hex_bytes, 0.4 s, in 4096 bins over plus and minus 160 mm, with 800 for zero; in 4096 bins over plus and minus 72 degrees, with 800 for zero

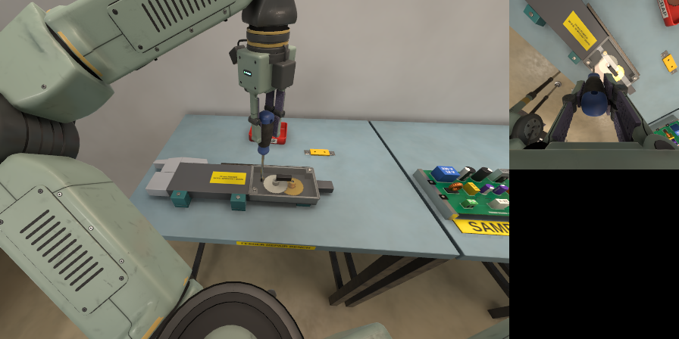R 20 217 335, 0 100 0, 73 0 69, 31. Base. Head -17 45. Camera 458, 0 71 71, 100 0 0

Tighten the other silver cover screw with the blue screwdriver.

84D7228C57F77FA5D0FEF800800800800800
